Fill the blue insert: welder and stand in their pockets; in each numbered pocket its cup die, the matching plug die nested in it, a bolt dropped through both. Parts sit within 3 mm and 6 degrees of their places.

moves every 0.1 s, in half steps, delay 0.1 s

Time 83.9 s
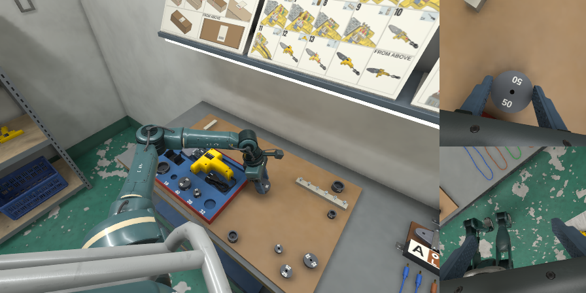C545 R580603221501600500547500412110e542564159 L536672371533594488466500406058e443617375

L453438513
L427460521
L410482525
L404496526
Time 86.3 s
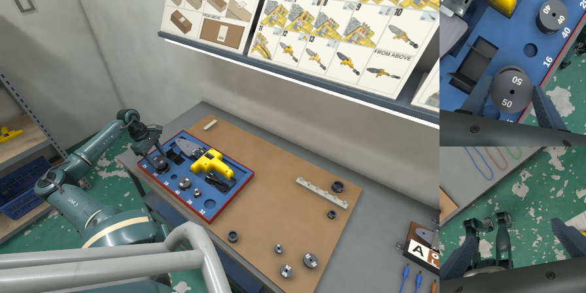C545 R580603221501600500547500412110e542564159 L434669399533594489466501406058e382627339

hold
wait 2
L503500498
L508500497
L511500498
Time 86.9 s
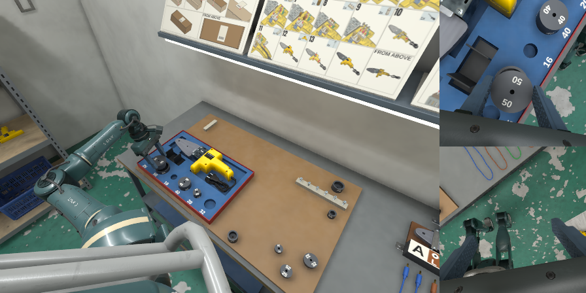C545 R580603221501600500547500412110e542564159 L434669399533594489466501406058e382627339

L509502499
L504506499
L502508499
L500510500
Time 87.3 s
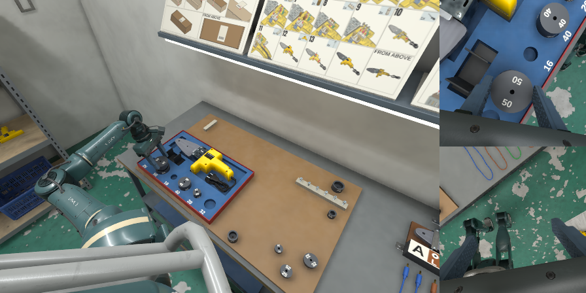C545 R580603221501600500547500412110e542564159 L436670399533594489466501406058e382627339

L500510500
L500510500
L500510500
L500510500e501512497
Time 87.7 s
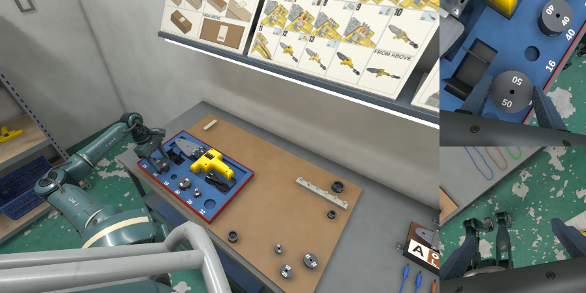C545 R580603221501600500547500412110e542564159 L436673398533594489466501406058e382627339

L500510500e501512497
L500510500e499502498
L498508501
L500502500
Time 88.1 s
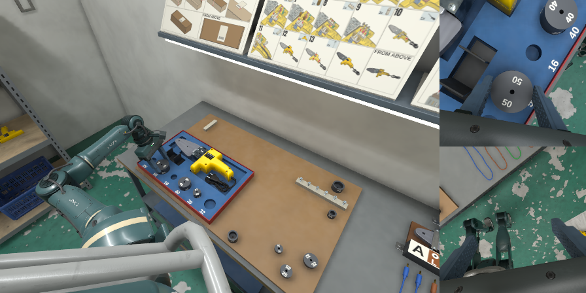C545 R580603221501600500547500412110e542564158 L436675398533594489466501406058e382628339

L500500500
hold
hold
L500500500500500500514
hold
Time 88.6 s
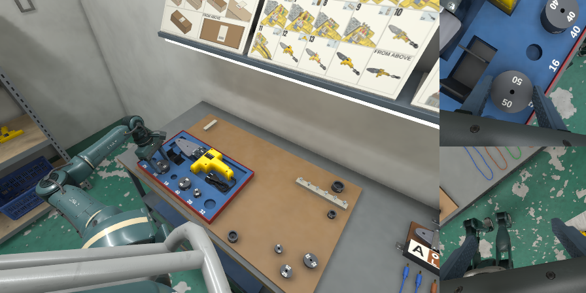C545 R580603221501600500547500412110e542564159 L436676399533594489466501406058e382628339

hold
hold
L500498500
hold
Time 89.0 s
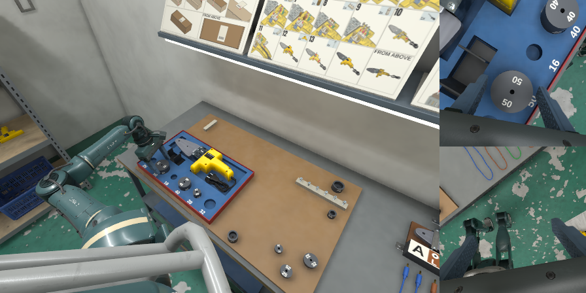C545 R580603221501600500547500412110e542564159 L436676399533594489466501406072e382628339

L502490499
L502472499
L512456497500498500500
L535446495501496497500
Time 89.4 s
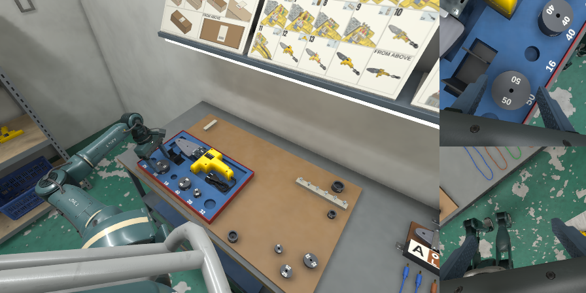C545 R580603221501600500547500412110e542564159 L436671398533594489466501406072e382628339

L561450490499492496500e512500518
L584472489498490494500
L598490487498490494500
L602500486498488494500
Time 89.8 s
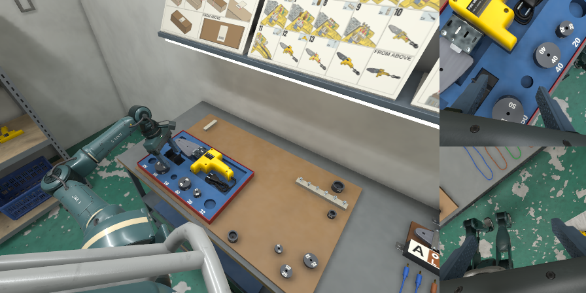C545 R580603221501600500547500412110e542564159 L451663396537592490472501404072e385627343

L604502485497488492500
L602502484497488492500e532494536
L604502485500488493500e535496537
L602502486500488493500e543490541
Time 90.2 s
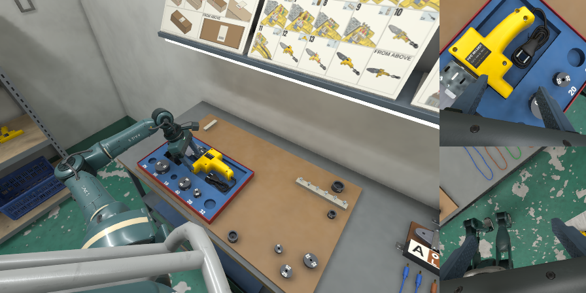C545 R580603221501600500547500412110e542564159 L471663393541591492480500402072e391625351

L602500486499488491500e544486540
L602500486499488491500e549488540
L602502486500488493500
L604502485500488493500
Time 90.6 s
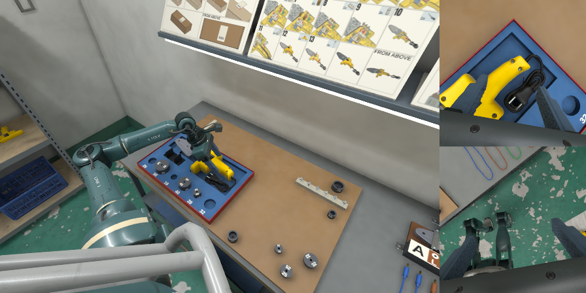C545 R580603221501600500547500412110e542564159 L496663390548588495490500401072e401622359

L601502485500488493500
L600500487500488493500
L602500486500488493500
L602502486500488493500
